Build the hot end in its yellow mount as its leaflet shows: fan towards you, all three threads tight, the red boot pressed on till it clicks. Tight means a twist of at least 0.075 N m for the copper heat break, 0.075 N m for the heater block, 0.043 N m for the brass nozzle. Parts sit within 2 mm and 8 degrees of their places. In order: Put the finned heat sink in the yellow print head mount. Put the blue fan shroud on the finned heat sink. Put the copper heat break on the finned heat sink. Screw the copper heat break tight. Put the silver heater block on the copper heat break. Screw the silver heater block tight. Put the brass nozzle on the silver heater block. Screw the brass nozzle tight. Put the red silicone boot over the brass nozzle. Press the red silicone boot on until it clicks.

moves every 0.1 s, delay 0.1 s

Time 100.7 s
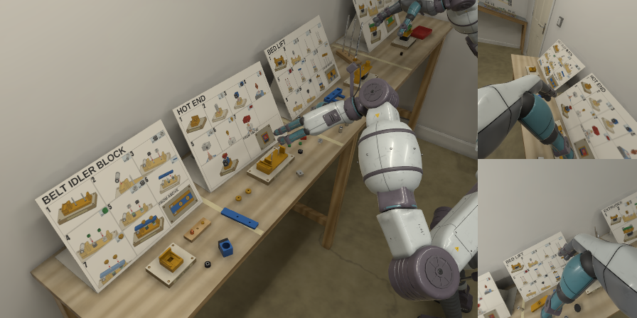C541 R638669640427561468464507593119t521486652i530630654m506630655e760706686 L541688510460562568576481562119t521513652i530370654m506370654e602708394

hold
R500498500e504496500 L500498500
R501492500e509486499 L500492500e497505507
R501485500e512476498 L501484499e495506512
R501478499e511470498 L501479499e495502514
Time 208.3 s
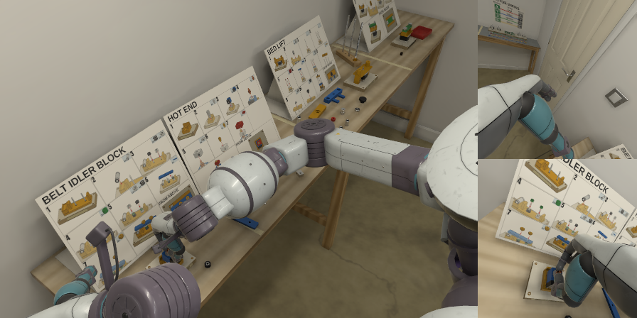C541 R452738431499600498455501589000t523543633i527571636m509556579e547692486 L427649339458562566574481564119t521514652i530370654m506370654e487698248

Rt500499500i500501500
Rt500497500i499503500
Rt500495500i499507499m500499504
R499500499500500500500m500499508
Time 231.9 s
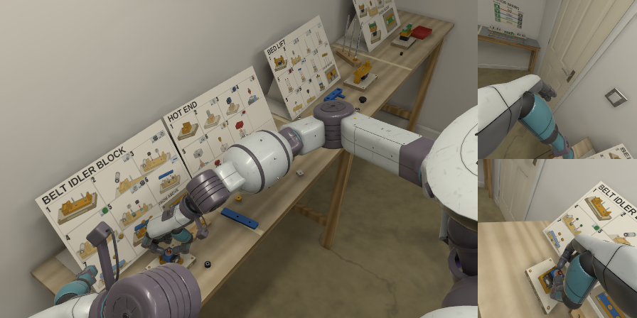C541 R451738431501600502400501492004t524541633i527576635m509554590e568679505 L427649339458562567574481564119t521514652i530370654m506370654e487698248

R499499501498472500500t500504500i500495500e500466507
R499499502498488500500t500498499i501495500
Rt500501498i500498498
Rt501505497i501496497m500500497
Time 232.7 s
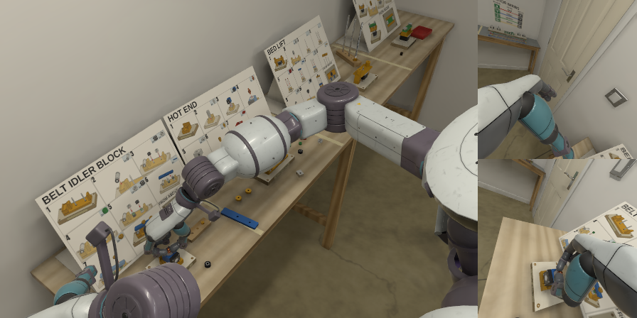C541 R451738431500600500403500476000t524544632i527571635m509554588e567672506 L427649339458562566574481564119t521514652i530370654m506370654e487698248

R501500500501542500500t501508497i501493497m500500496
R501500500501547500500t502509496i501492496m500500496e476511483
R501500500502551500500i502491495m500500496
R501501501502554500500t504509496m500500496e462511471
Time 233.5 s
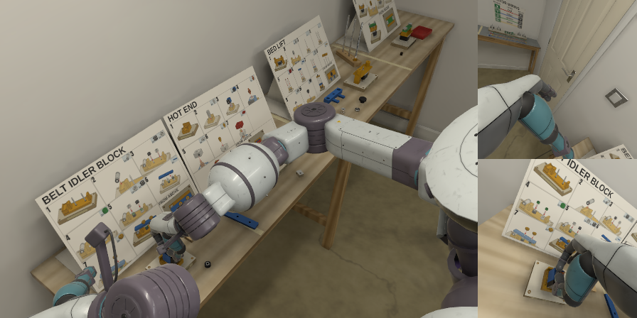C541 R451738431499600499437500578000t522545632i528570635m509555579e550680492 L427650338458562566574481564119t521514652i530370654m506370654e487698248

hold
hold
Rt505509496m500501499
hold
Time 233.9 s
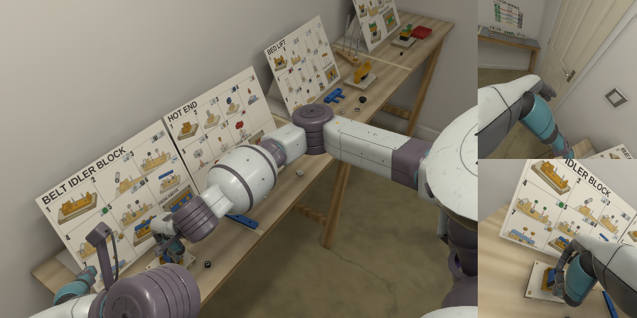C541 R451738431500600500438500578000t522545633i528570635m509555579e550680492 L427649338458562566574481564119t521514652i530370654m506370654e487698248

Rt504508497i500494497
Rt502503499i500497499
Rt500499500i501500500m500499501
Ri501501500
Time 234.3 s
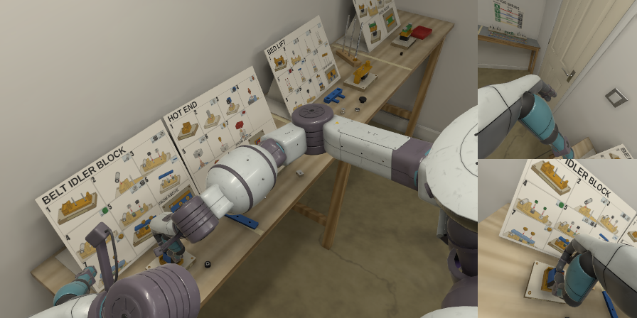C541 R451738431500600500438500578000t523544633i528570635m509555579e550680492 L427649338458562566574481564119t521514652i530370654m506370654e487698248

Rt500499500i500502500
Rt499498500
Rt499497500i499503500
Rt500493501i499507500m500500503
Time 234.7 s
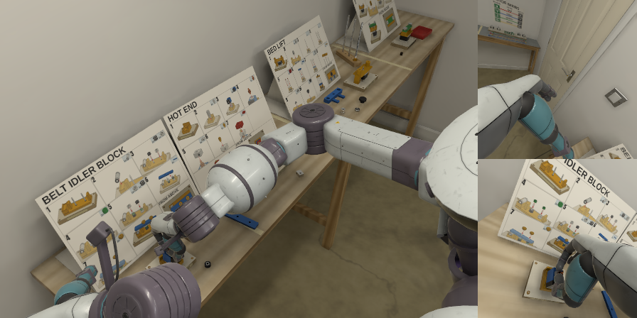C541 R452738431500600500438500578001t522542633i528572635m509555579e550680492 L427649339458562566574481564119t521514652i530370654m506370654e487698248

Rt501494500i498507500m500500507
Rt502496500m500500507
Rm500500508
Rt501500500m500500506
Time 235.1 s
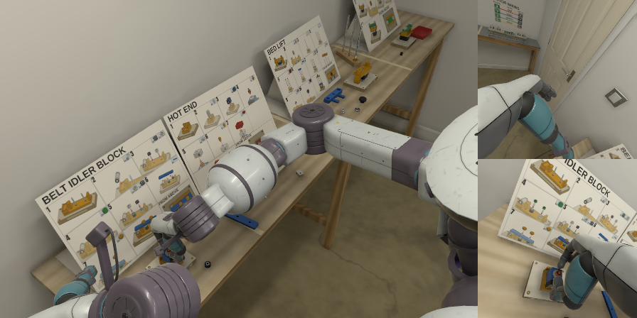C541 R452738431500600500438500578010t524536633i526579635m509554588e550680492 L427649339458562566574481564119t521514652i530370654m506370654e487698248

Rm500500505
hold
hold
R500495500t500497500i499504500
R500488500t500494501i499507500
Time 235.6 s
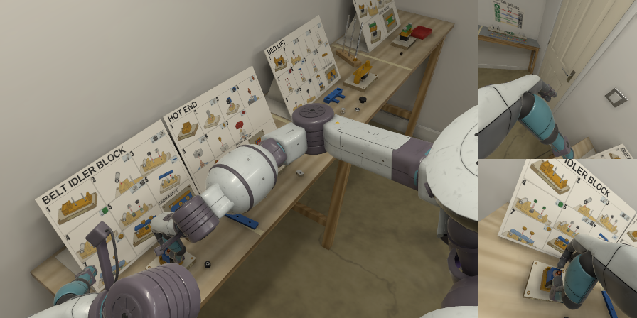C541 R452738431500600500438500578010t524536633i526579635m509554592e550680492 L427649339458562566574481564119t521514652i530370654m506370654e487698248

R503481503500496499500t500491500i499509500e503487506
R507478507501492499500t500491501i499508500e510482513
R516480515501486499500t500494500
R524486522501481498500
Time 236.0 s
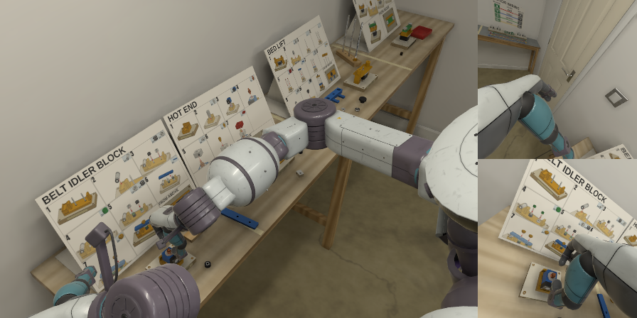C541 R453732433500600501434500575024t524528633i525589635m509554593e552675495 L427649338458562567574481564119t521514652i530370654m506370654e487698248

R529493528501478498500
R531495530501477499500e554490533
R531498529501477499500e556488531
R530499528502477499500
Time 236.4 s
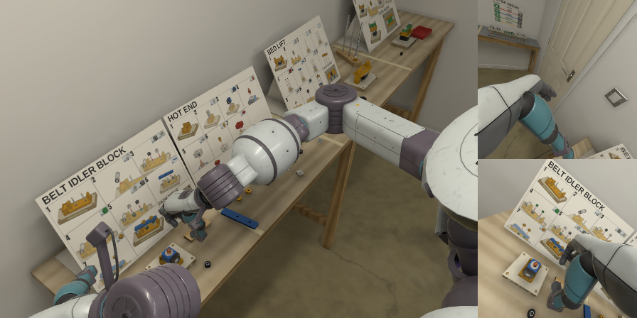C541 R465727444502600504413499550027t524525633i525591635m509554593e574670510 L427649339458562567574481564119t521514652i530370654m506370654e487698248

R530501528502476498500
R530501528502476498500
R530501528501476499500
R529502527501476500500e555491514
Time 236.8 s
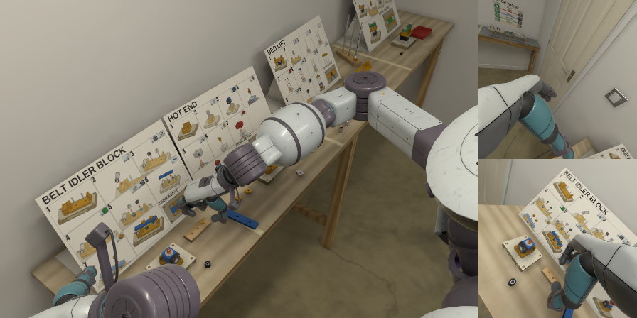C541 R477727455502600509402500519027t524525633i525591635m509554593e596667518 L427649338458562567574481564119t521514652i530370654m506370654e487698248

R529502527501476500500e553489511
R529502527502476500500e552489509
R529503527502475500500e549491506
R528503527502475500500e546492504
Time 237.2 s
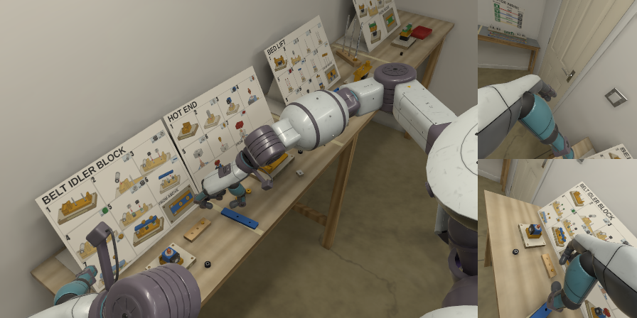C541 R488728466498599512401500485027t524525633i525591635m509554593e616663522 L427649339458562567574481564119t521514652i530370654m506370654e487698248

R528503527501476500500e543493502
R528504527501476500500e538495500
R528504527501475501500e536495499
R528504527502475501500
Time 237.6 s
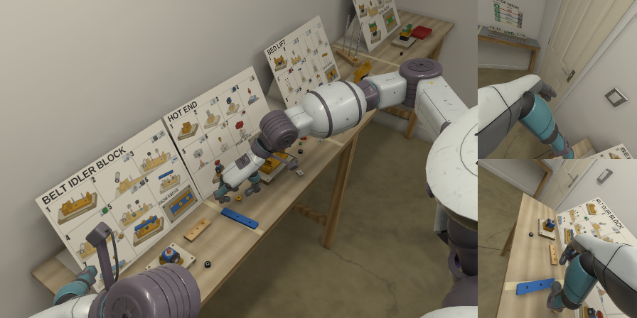C541 R499729476492599514412500453027t524525633i525591635m509554593e632660522 L427649339458562567574481564119t521514652i530370654m506370654e487698248

R529504527502476501500
R529504527501476501500
R529504528501475501500
R528505528501475501500
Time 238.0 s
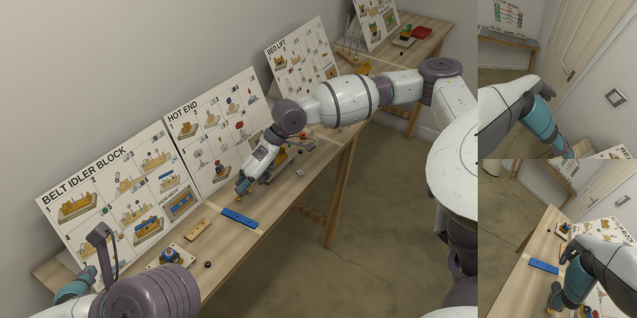C541 R511730487485598513433499426027t524525633i525591635m509554593e644659521 L427649339458562567574481564119t521514652i530370654m506370654e487698248

R528505527501476501500
R528505528501476501500
R529506528501476501500
R529506529500476501500
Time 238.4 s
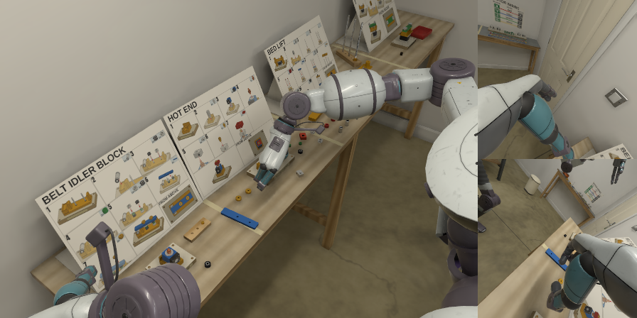C541 R522732498478597509462500408027t524525633i525591635m509554593e650659520 L427649339458562567574481564119t521514652i530370654m506370654e487698248

R530507529500476501500
R530507530500476501500
R531507530500476501500
R531508530500477501500e501498500
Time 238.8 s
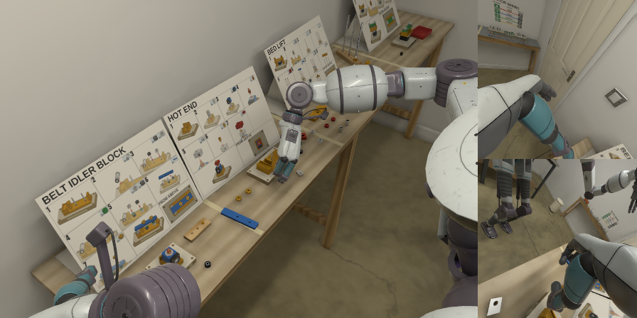C541 R534734509473596501494499400027t524525633i525591635m509554593e653660519 L427649339458562567574481564119t521514652i530370654m506370654e487698248

R530510530500478501500e500498500
R528511528500479501500
R523513523500482501500
R517513518500485500500
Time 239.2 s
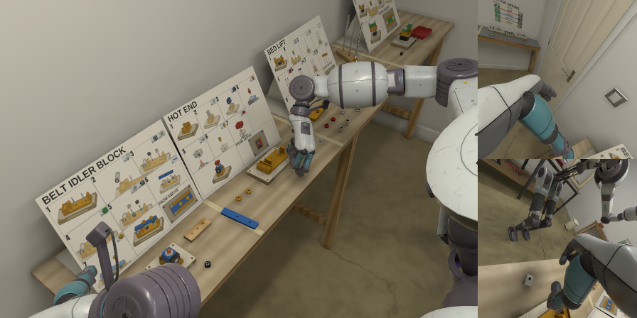C541 R545738520470595492524499403027t524525633i525591635m509554593e653659519 L427649339458562566574481564119t521514652i530370654m506370654e487698248

R510511511501490500500
R505508505501494499500
R502504501501497499500
hold
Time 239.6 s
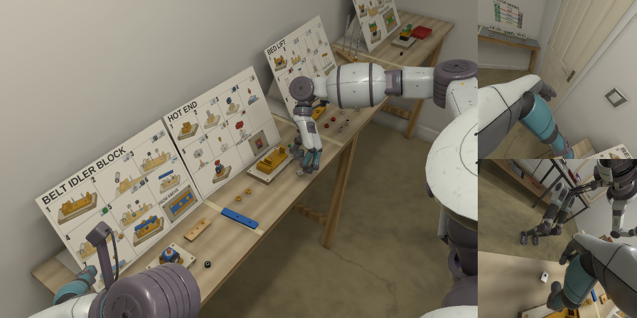C541 R549742524471595489536500407027t524525633i525591635m509554593e651660519 L427649339458562566574481564119t521514652i530370654m506370654e487698248

hold
hold
hold
R499507501502499494500t500504500i500497500
R499514501505498488500t500505500i500495500
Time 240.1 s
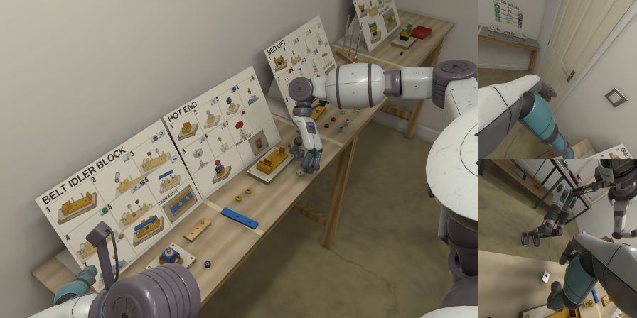C541 R549743524473596490537500407026t524526633i525590635m509554593e650661520 L427649339458562566574481564119t521514652i530370654m506370654e487698249

R498520501506498485500t500505500
R499522502506498485500t500502500i500500501
R499521501506498486500t500500499i500499499m500500499
R499518501505499488500t500498500i500499500m499500500e476506502
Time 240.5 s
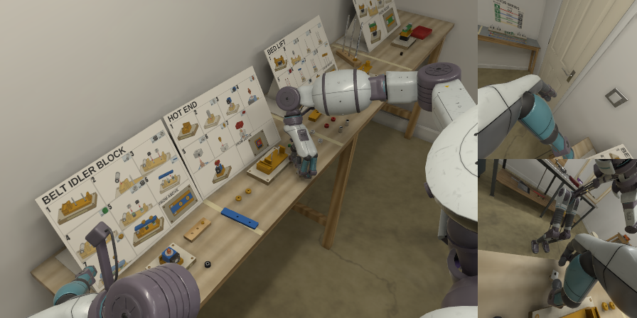C541 R550751525493600497540500408020t524530633i525587635m509554592e639664521 L427649339458562566574481564119t521514652i530370654m506370654e487698248

R500511500503499492500t500499500i500499500e485502501
R500506501502500497500t499500500i500498500m500500499e492499501
Rt499500500m500500497e498501500
Ri500498500m501500496
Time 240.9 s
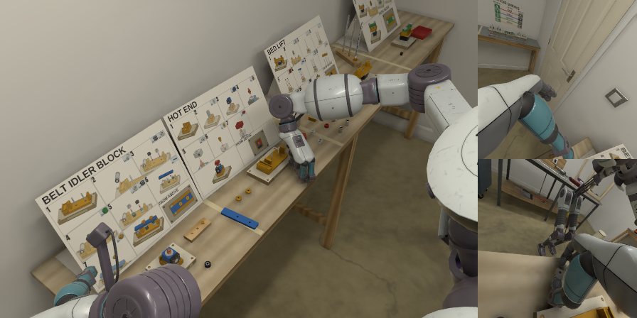C541 R550754525500600501540501408017t525532633i525585635m508554591e635665521 L427649338458562566574481564119t521514652i530370654m506370654e487698248

R499501501t499500500i500498500m500500496
Rm500500497
Rt499500500i500498499m500500498
Rt499500500m500500498
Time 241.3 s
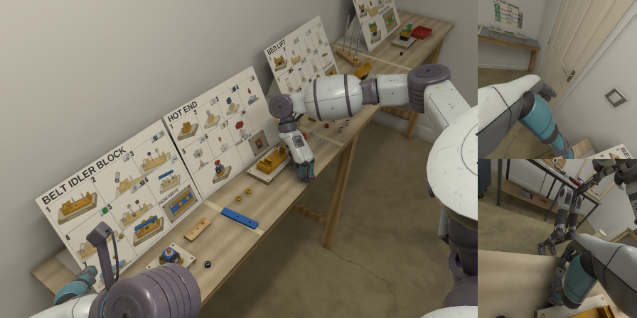C541 R550754525500600500540500408014t525534632i526582634m509555586e635665521 L427649338458562566574481564119t521514652i530370654m506370654e487698248

Ri500499500
Rt500500501i500499500
hold
Rt500501500i500499500
Ri500499500
Ri500499500
Rt499501500i500499500
Rt499500501i500500501m500500508
Rt499504501i500497501
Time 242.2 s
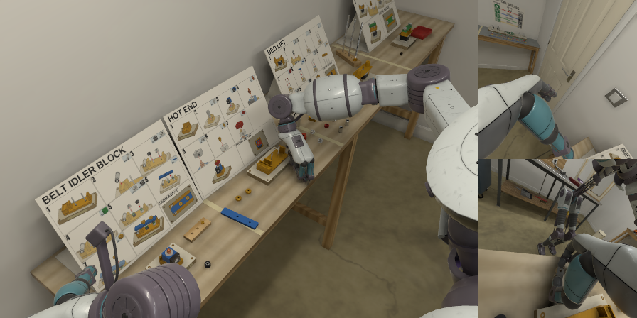C541 R550754525500600500540500408012t524535633i526580635m509554587e635665521 L427649339458562566574481564119t521514652i530370654m506370654e487698248

Ri500496501
Rt500504500i500495501
Rt501499499i500499499
R500501501t501500499m500500497
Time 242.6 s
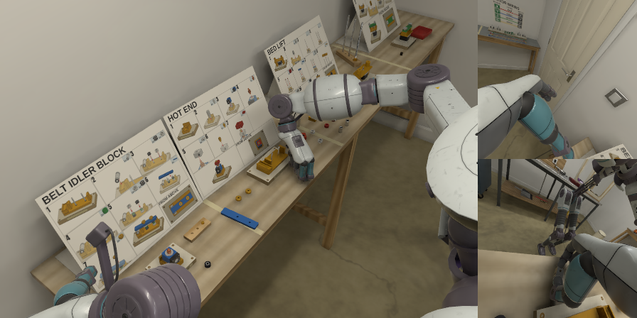C541 R550754525500600500540500408008t524537634i526578636m509554593e635665521 L427649338458562566574481564119t521514652i530370654m506370654e487698248

Rt501502499i501498499m500499496
Rt500503499i500498500m500499496
Rm500500496
hold
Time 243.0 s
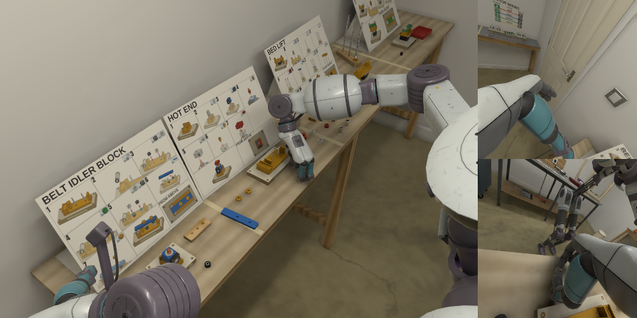C541 R550754525500600500540500408008t524537633i526577635m509554588e635665522 L427649339458562566574481564119t521514652i530370654m506370654e487698248

Rm500501498
hold
R500498500
R500492500
R496484497500501500500
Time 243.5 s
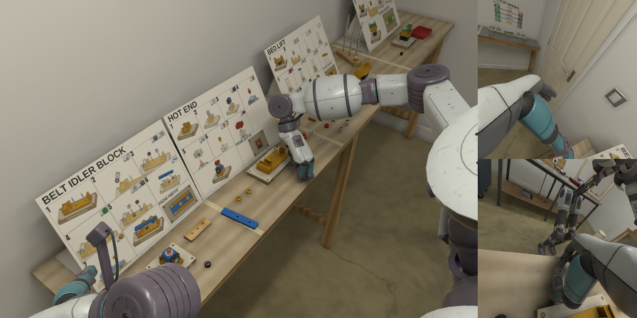C541 R550754525500600500540500408008t524538633i526578636m509555586e635665521 L427649339458562566574481564119t521514652i530370654m506370654e487698248

R490477491500503500500
R479475481500506500500
R468476470500508500500e487497501
R460481462500509500500e477496502
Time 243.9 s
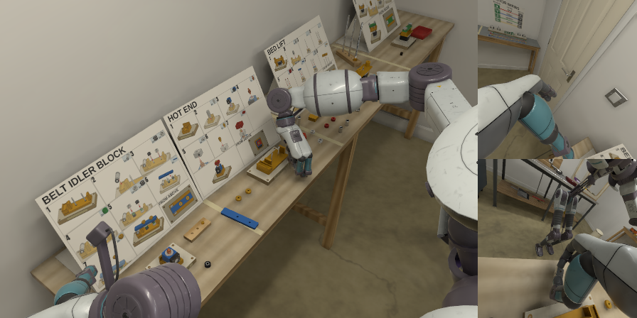C541 R544745520500600500535500406008t524538633i526578636m509555586e633663522 L427649339458562566574481564119t521514652i530370654m506370654e487698248

R456484459499510500500
R455487458499511500500
R454487457499511500500
R455489457500511501500
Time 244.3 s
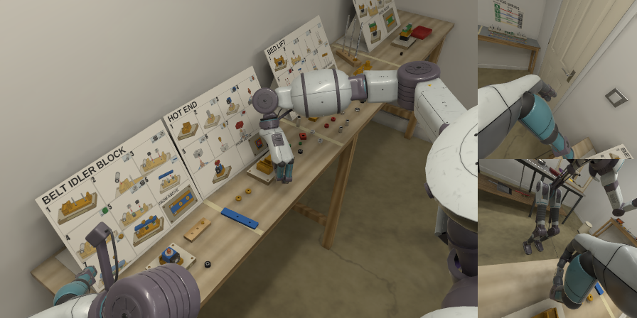C541 R527738504501600500521500402008t524538633i526578636m509555586e622664522 L427649339458562566574481564119t521514652i530370654m506370654e487698249

R455490458500512501500e470501498
R455490458500512501500e471498498
R455491457499512501500e469498497
R455492457499512501500
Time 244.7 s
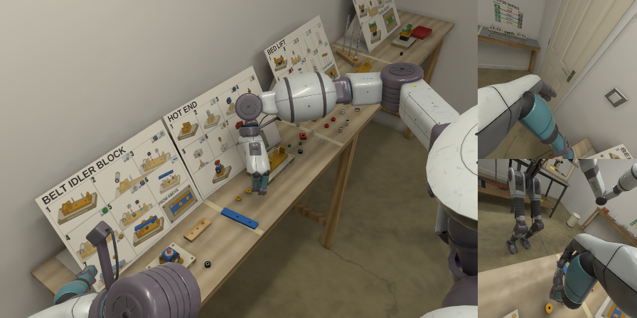C541 R509734487501600501505501400008t524538633i526578636m509555586e609664521 L427649339458562566574481564119t521514652i530370654m506370654e487698249

R455491458499512501500i500497499m500500499
R455493458500512501500e466500493
R455493457500512501500e463500491
R454493457500512501500e464499490
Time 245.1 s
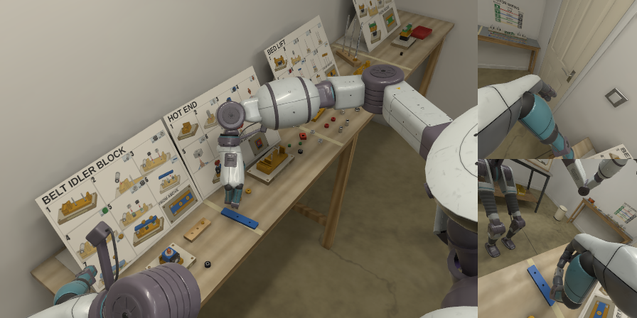C541 R491731470501600500489501401008t524538633i526577636m509555585e594664518 L427649339458562566574481564119t521514652i530370654m506370654e487698249

R454494457499512501500e462500488
R454495457500512502500e462498487
R454495457500511502500e461497485
R455497457500511502500e460498483
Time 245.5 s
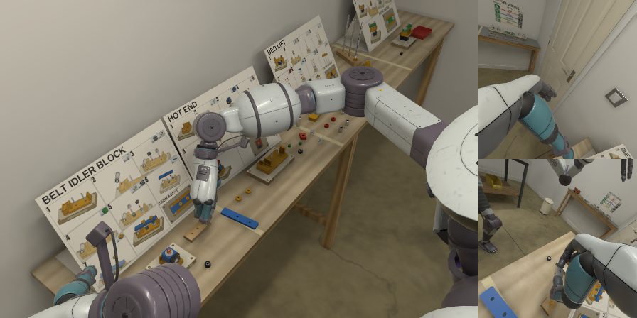C541 R473728452501600500473500404008t524538633i526577636m509555585e578663512 L427649339458562566574481564119t521514652i530370654m506370654e487698248

R455498458500510501500e459499480
R459501462500509501500e462499480
R466504468500508501500e471501483
R476508478500506502500e480502488
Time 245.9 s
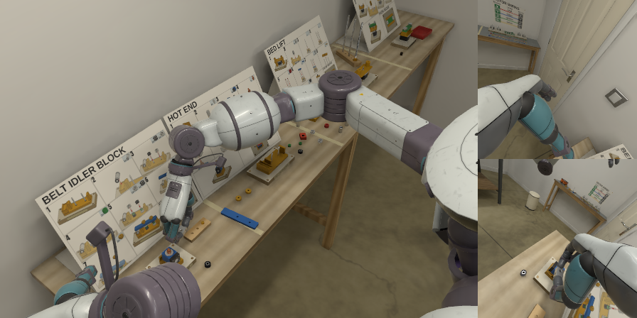C541 R456728436502600500460500408008t524538633i526577636m509555585e563662505 L427649338458562566574481565119t521514652i530370654m506370654e487698248

R487509488500504502500
R494507496
hold
R499501500
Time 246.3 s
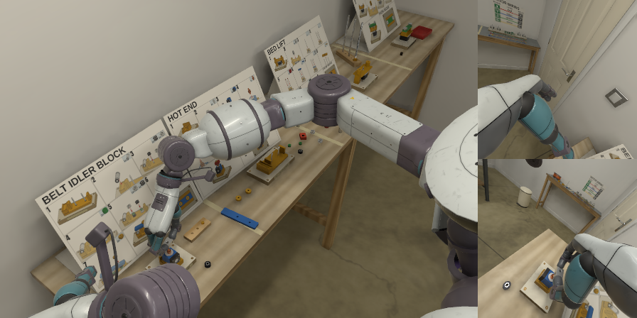C541 R450730432500600500456500410008t524538633i526577636m509555585e559663503 L427649339458562566574481564119t521514652i530370654m506370654e487698249

hold
hold
hold
hold
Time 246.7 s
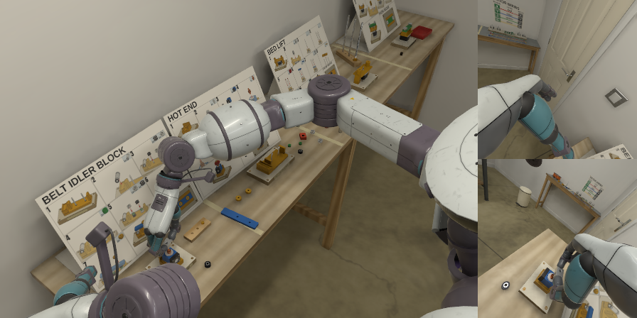C541 R450731431500600500456500410008t524537633i526577636m509555585e560663503 L427649339458562566574481564119t521514652i530370654m506370654e487698248

R503505501499501499500
R505509501
R504509501
R500504500
R498503499
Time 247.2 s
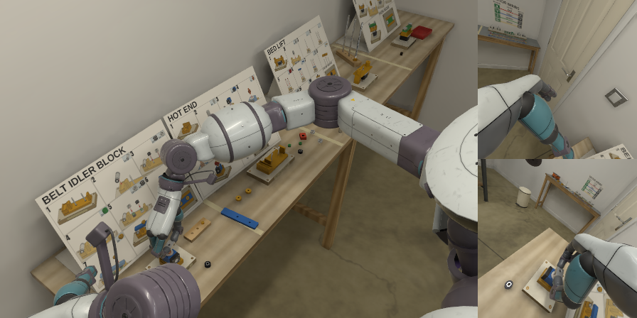C541 R452733432501600499455499411008t524537633i526577636m509555585e561665503 L427649339458562566574481564119t521514652i530370654m506370654e487698249

hold
R499502499
R499502499
R500502500
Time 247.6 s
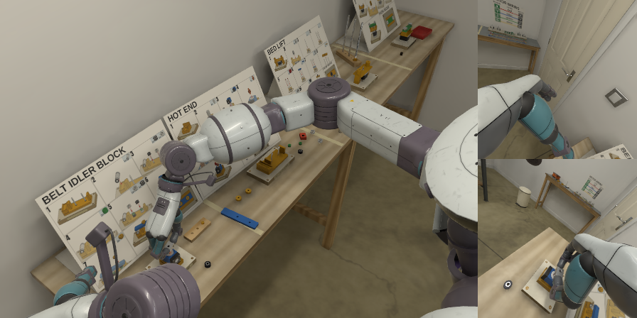C541 R451734431501600499455499411008t524537633i526577636m509555585e560666503 L427649339458562566574481564119t521514652i530370654m506370654e487698248

hold
hold
R500501500
hold
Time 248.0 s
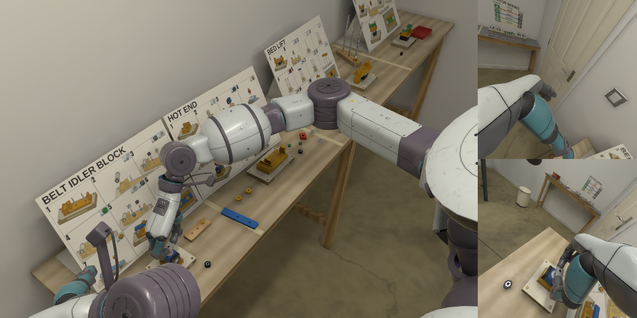C541 R451735431501600499455499411008t524537633i526577635m509555585e560666503 L427649339458562566574481564119t521514652i530370654m506370654e487698248

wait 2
R501498499
R502497498
R502497498
hold
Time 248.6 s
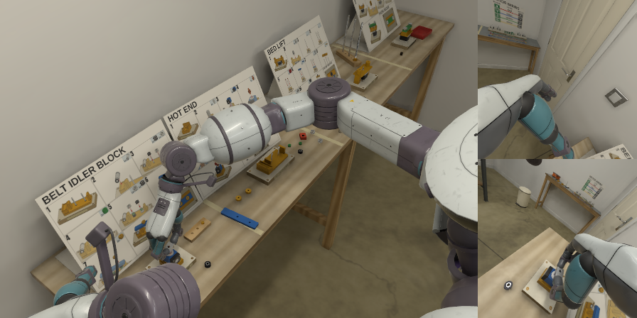C541 R452734431501600499455499411008t524537633i526577636m509555585e560666503 L427649339458562566574481564119t521514652i530370654m506370654e487698248

hold
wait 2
R499500501
R498502502500502500500
R499502502500514499500
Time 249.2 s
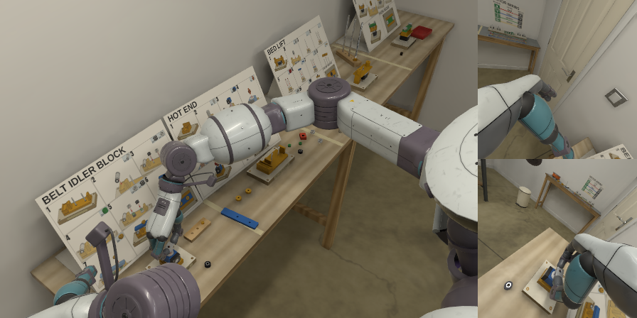C541 R451734431501600499455499411008t524537633i526577636m509555585e560666503 L427649339458562566574481564119t521514652i530370654m506370654e487698248

R501501501500526499500e514483510
R502499500500532500500
R501499500500522501500
R501500500500510501500
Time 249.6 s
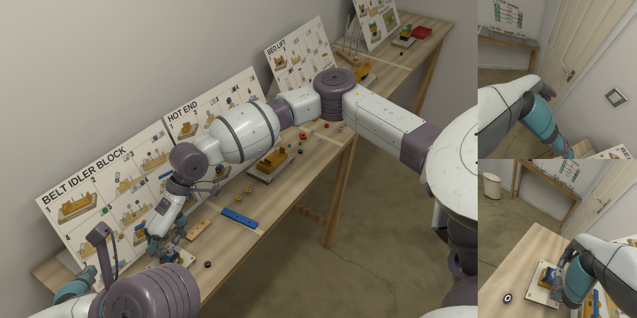C541 R451734431501600498427500432008t524537633i526577635m509555585e565659506 L427649339458562567574481564119t521514652i530370654m506370654e487698248

hold
hold
hold
hold
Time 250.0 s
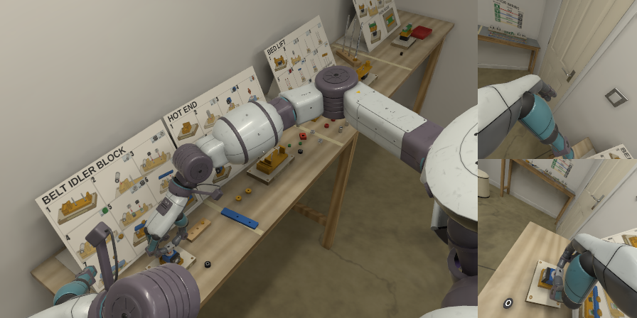C541 R451735432501600498425500434008t524537633i526577635m509555585e565659506 L427649339458562566574481564119t521514652i530370654m506370654e487698248

R500500500t500501500i500499499
Rt500501500i500499500
Rt500499500i500501500
hold
Rt500499500i500501500
Rt501498500i500502500
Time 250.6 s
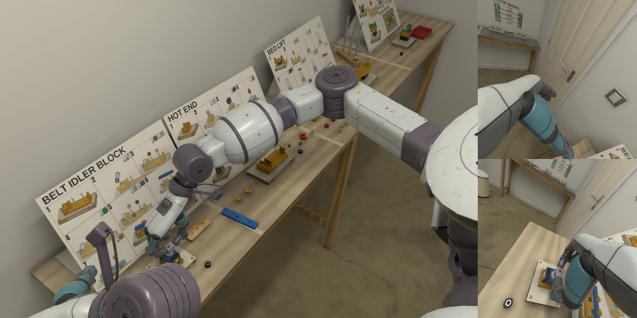C541 R451734432501600499425500434010t523536633i526578636m509555585e565659506 L427649339458562566574481564119t521514652i530370654m506370654e487698248

Rt500495500i499505500
Rt500492500i499509500m500500503
Rt500494500m500500505
Rt501498500m500500506
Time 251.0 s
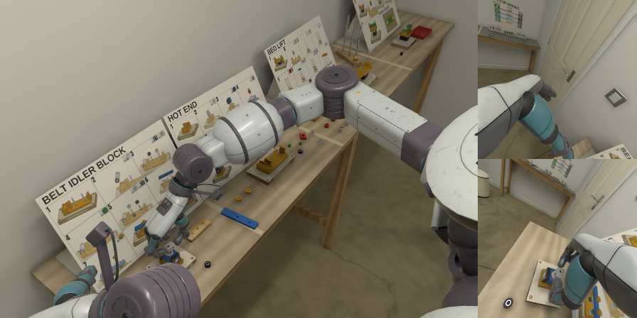C541 R451735432501600499425500434020t524529633i525585636m509555587e565659506 L427649339458562566574481564119t521514652i530370654m506370654e487698248

hold
Rm500500502
Rm500500501
Rm500500501
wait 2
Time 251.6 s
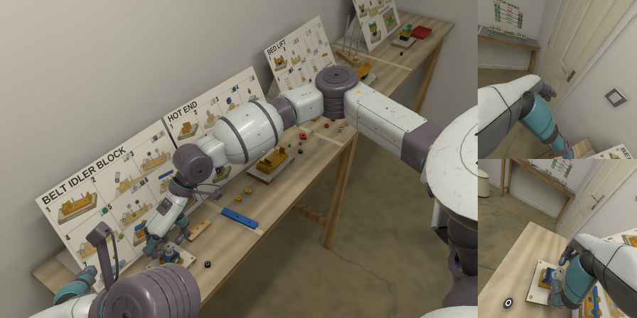C541 R451734432501600499425500434022t525529633i525588636m509555593e565659506 L427649339458562566574481564119t521514652i530370654m506370654e487698248

R499500499500494500500
R498500498501481501500e494528494
R497501497501470501500
R497503498501462500500
R497500498500457500500
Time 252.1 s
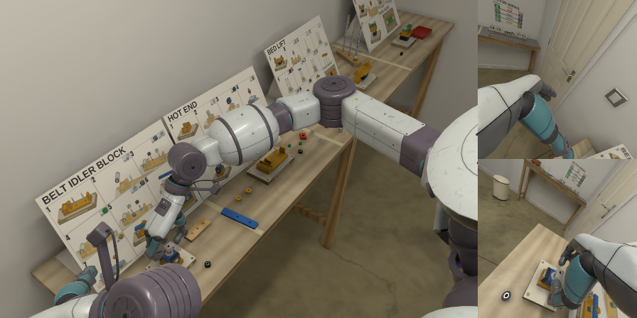C541 R451735431500600500447500415022t525529633i525588636m509555593e561669502 L427649339458562566574481564119t521514652i530370654m506370654e487698248

R499501497500452499500
R500501497500449499500e458506466
R500502497500447499500
R500501498501446499500e453495457
